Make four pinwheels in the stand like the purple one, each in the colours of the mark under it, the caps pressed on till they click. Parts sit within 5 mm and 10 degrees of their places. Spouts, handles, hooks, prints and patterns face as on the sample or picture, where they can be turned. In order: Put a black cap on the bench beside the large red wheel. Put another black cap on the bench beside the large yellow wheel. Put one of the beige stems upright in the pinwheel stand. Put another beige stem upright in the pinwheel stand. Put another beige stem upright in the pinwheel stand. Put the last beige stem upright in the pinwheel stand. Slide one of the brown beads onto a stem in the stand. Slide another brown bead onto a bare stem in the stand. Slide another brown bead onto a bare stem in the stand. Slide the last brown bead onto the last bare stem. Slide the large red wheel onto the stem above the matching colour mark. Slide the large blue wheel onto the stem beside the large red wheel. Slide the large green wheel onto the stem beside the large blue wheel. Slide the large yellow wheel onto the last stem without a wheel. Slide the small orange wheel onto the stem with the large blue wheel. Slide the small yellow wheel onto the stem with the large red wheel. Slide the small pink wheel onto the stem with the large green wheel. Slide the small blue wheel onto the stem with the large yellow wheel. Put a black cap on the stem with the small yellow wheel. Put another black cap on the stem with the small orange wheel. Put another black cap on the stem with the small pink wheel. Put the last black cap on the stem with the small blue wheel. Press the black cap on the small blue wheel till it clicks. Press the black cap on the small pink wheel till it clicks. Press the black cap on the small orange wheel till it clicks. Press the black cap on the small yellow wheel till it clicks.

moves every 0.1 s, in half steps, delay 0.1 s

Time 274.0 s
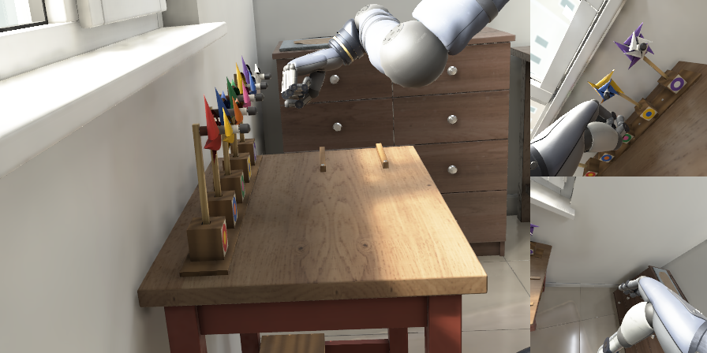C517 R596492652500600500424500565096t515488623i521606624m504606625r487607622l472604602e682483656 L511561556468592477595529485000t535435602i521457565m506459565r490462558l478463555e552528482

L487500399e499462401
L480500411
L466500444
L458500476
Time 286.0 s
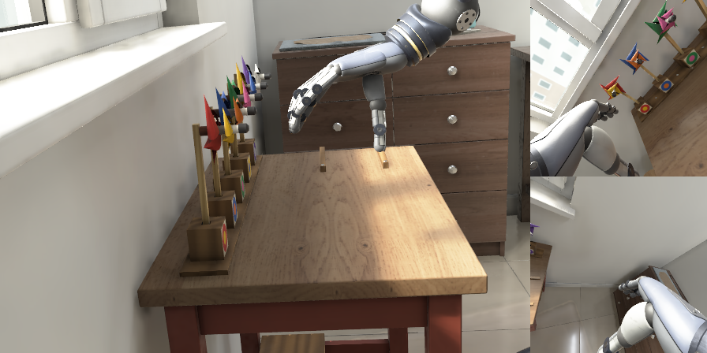C517 R596492651500600500424500565096t515488623i521606624m504606625r487607622l472604602e682483656 L522551467469592477595528486096t515512623i521394624m504394625r487393622l472396602e560446431

hold
hold
hold
hold
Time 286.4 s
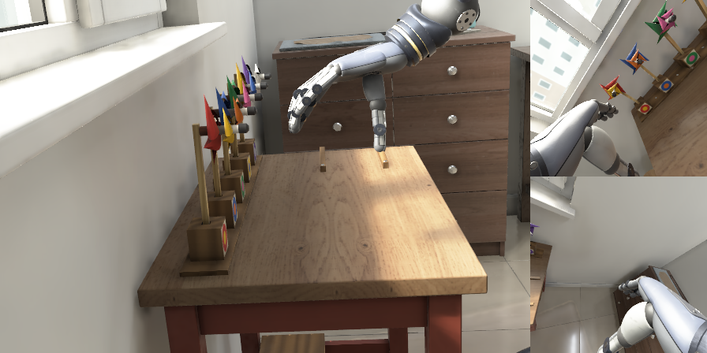C517 R596492651500600500424500565096t515488623i521606624m504606625r487607622l472604602e682483656 L522551467469592477595528486096t515512623i521394624m504394625r487393622l472396602e560446431

hold
hold
hold
hold
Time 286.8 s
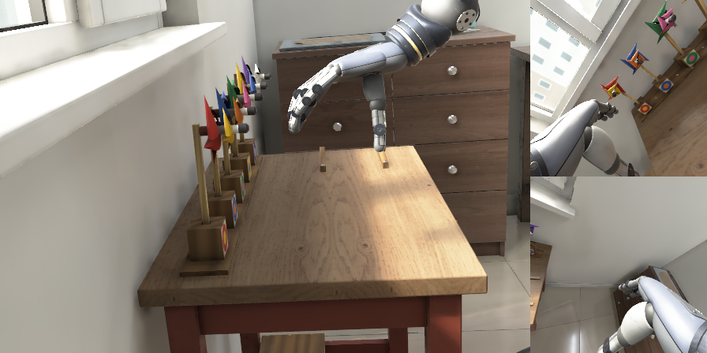C517 R596492651500600500424500565096t515488623i521606624m504606625r487607622l472604602e682483656 L522551467469592477595528486096t515512623i521394624m504394625r487393622l472396602e560446431

hold
hold
hold
hold
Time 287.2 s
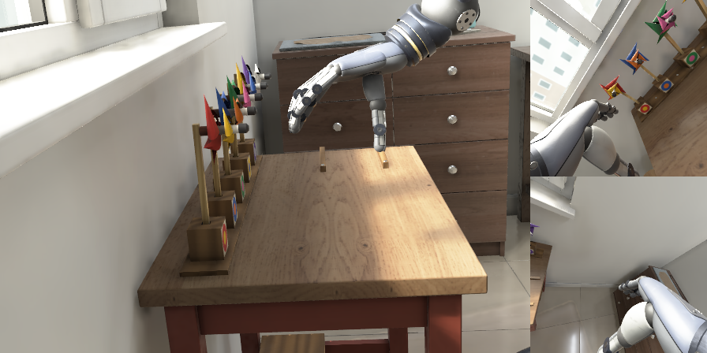C517 R596492651500600500424500565096t515488623i521606624m504606625r487607622l472604602e682483656 L522551467469592477595528486096t515512623i521394624m504394625r487393622l472396602e560446431

hold
hold
hold
hold
